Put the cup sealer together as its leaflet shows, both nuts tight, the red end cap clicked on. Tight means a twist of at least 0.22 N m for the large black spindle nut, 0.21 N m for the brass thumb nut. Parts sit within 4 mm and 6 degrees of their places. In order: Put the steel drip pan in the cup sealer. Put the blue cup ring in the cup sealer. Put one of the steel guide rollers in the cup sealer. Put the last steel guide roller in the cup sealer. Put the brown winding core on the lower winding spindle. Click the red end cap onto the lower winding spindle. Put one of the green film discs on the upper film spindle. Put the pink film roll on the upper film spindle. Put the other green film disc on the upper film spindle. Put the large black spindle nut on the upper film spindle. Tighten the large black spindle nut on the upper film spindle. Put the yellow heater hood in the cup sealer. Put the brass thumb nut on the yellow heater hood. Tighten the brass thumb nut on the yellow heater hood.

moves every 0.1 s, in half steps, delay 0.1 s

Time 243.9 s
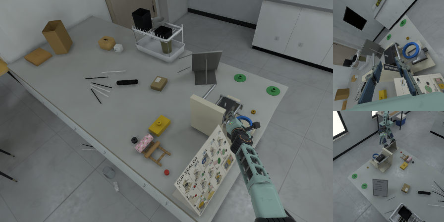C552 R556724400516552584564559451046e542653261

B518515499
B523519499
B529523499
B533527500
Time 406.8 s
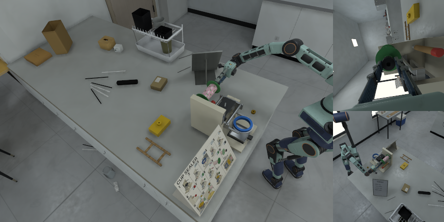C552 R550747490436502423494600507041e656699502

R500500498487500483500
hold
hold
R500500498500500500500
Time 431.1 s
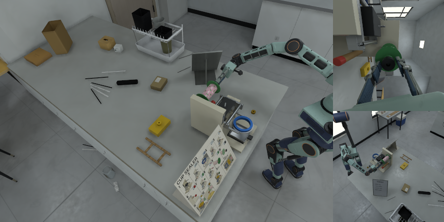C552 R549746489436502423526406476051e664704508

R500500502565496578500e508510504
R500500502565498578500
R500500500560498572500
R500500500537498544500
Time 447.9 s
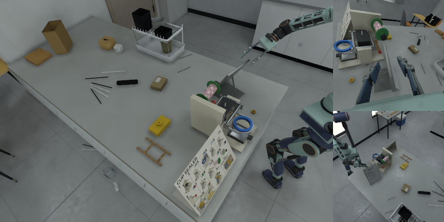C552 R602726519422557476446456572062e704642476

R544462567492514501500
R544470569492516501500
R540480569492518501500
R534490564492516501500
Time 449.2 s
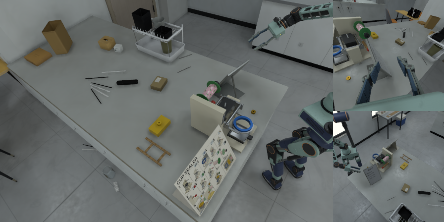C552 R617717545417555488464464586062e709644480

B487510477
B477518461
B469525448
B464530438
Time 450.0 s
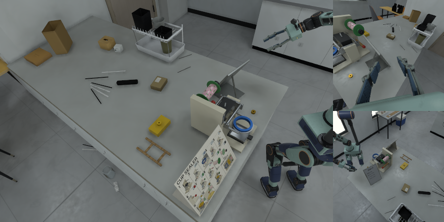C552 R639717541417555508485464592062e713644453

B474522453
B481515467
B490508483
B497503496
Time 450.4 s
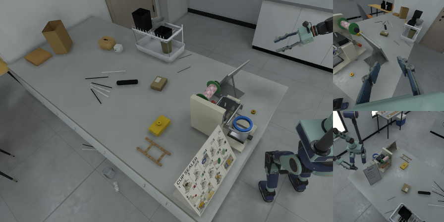C552 R654717534419555522501464593062e712644438

B497502501
B492504500
B486508499
B482512499
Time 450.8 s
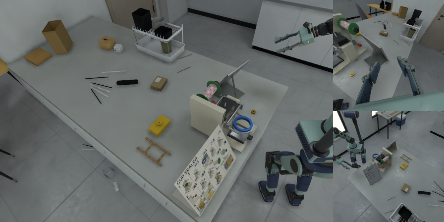C552 R653718533419555523502464593062e711644436

B478514498
B474516498
B470519498
B467522497
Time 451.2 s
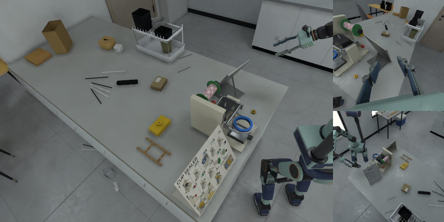C552 R648718524419555523502464593062e705644427

B463524497
B459526497
B456528497
B454529497
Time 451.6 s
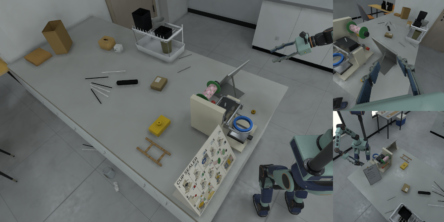C552 R638717508420555524503464593062e694644411

B451531497
B448533496
B445535496
B444536496
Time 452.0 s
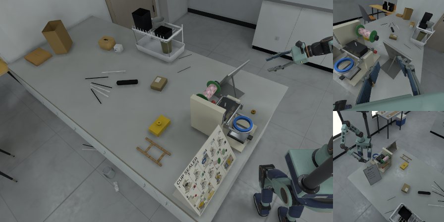C552 R625717488420555525504464593062e680644390

B443537496
B441538496
B439539496
B439539495
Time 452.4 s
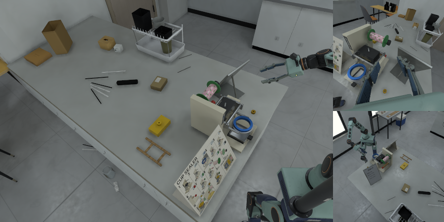C552 R609718464420555526505464593062e663644365

B439539495
B437540496
B437540496
B437540495
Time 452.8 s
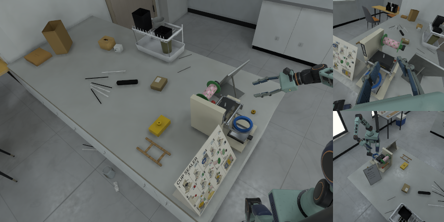C552 R592717438421555527507464593062e644644339

B438539495
B440538496
B442537496
B443537496
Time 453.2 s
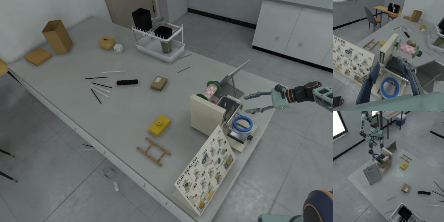C552 R574717413421555528508464593062e625644313

B444536496
B447534496
B450532497
B452530497
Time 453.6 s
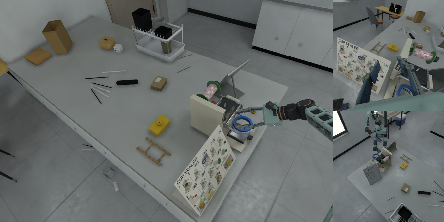C552 R558717390421555529509464593062e608644290

B455528497
B458527497
B461525497
B464523497
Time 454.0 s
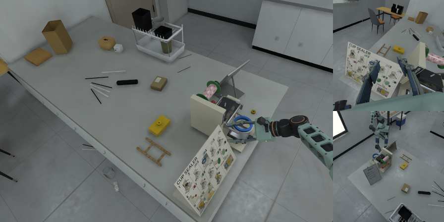C552 R546717374422555530510464593062e593644271

B468520498
B472518498
B476515498
B480513498
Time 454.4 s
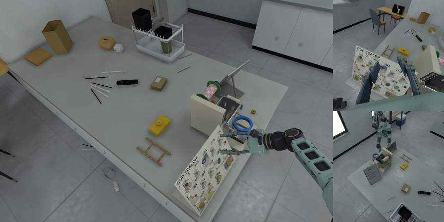C552 R535717359422555530511464593062e583644258

B485510499
B489507500
B493504500
hold
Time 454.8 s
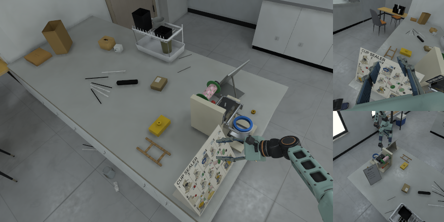C552 R530717353422555530511464593062e578644251

B499502499
B498506499
B497511500
B496516500
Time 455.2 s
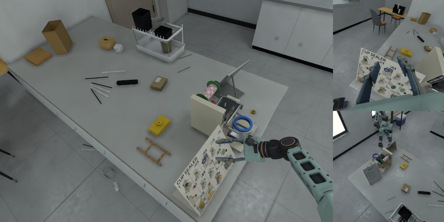C552 R529717352422555531511464593062e576644251

B495520499
B494523499
B493526499
B492529498
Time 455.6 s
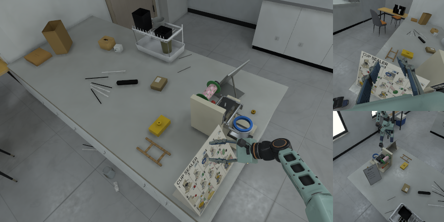C552 R520717351422555531511464593062e568644250

B492532498
B491534498
B491536498
B490537498
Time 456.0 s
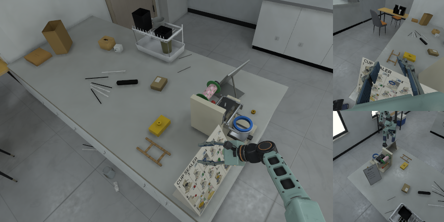C552 R507717350422555531512464593062e554644248

B490537499
B490537498
B491537498
B491536498
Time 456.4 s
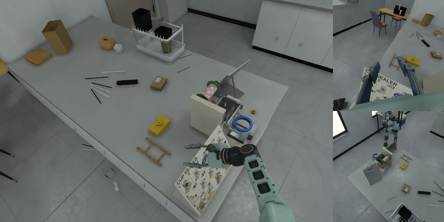C552 R491717348422555531512464593062e537644246

B491534499
B492532498
B493530498
B493527499
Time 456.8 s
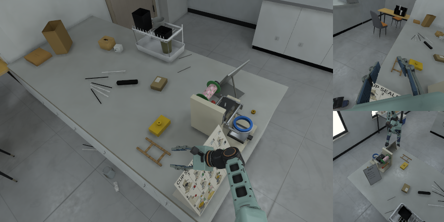C552 R476717346423555532513464592062e522644244

B494524499
B495520499
B496516499
B497512500
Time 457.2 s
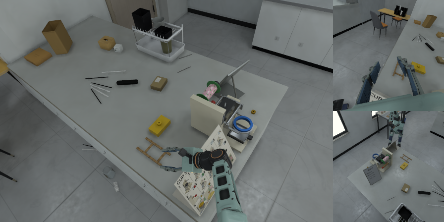C552 R466717345423555532513464592062e511644243

B498507500
hold
B501502500
B503506500
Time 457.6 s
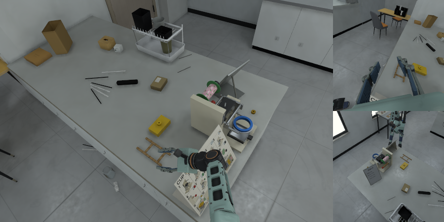C552 R462717345423555532513464592062e508644242

B506510500
B510514500
B512518500
B514522500
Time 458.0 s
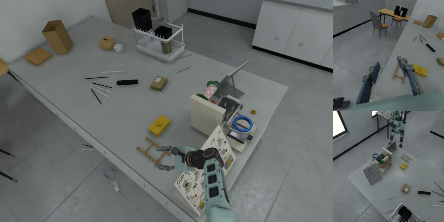C552 R459717348423555532513464592062e504644245

B517525500
B519528500
B520530500
B522533500
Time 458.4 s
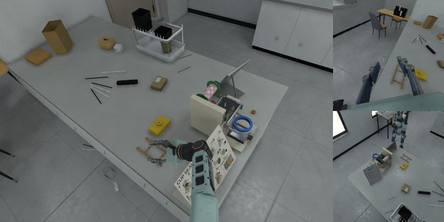C552 R451717355423555532513464592062e495644254

B523534500
B525536500
B525537500
B525538500
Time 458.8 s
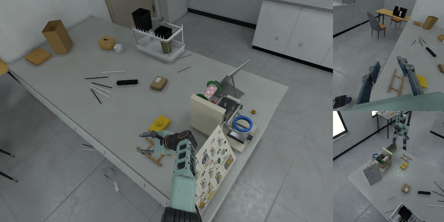C552 R438717367423555532513464592062e482644267

B525537500
B525537500
B524536500
B524535500
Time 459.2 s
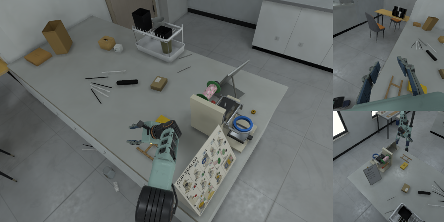C552 R421717383423555532513464592062e467644280

B523533500
B521531500
B519529500
B517526500
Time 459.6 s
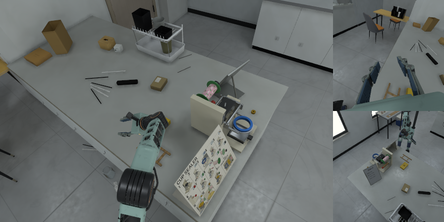C552 R410718394423555532513464592062e454644292

B515523500
B513518500
B510515500
B507511500
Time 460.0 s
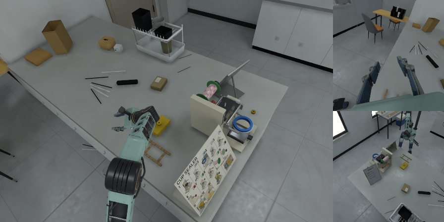C552 R399717403423555532513464592062e445644301

B505507500
hold
hold
hold
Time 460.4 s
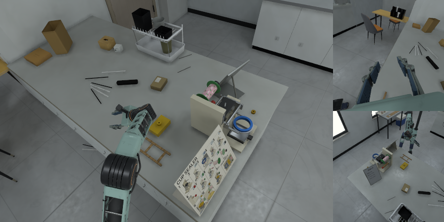C552 R396718406423555532513464592062e442644304

hold
hold
R484518495496506502500
R476540494492514505500
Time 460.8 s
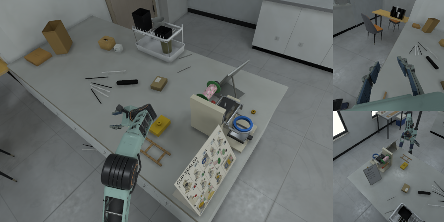C552 R396717406423555532513464592062e442644303

R501558514492520507500
R540570537490524507500
R559578546490526507500
R559578546492526507500
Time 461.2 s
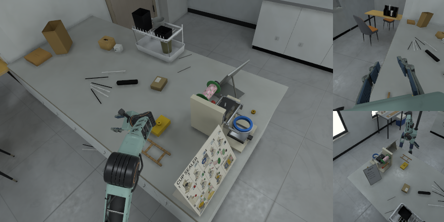C552 R397729409425553539527471592062e444646307

R557576544492526505500
R559578546490526505500
R559576546490526505500
R559576544492526505500
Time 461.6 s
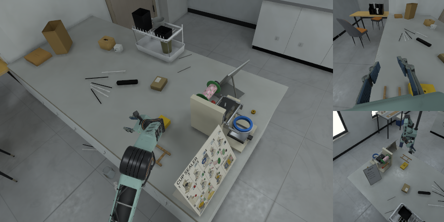C552 R410746419431553549546480587062e452656316

R561576544492526507500
R563576544492526507500
R563576546492526505500
R561574546492526505500
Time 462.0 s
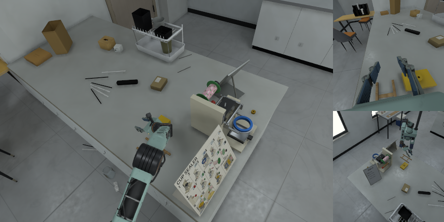C552 R424763429438553557562489578062e458668324

R559574544492526505500
R555568542492524505500
R542552531494518504500
R529534522496514502500
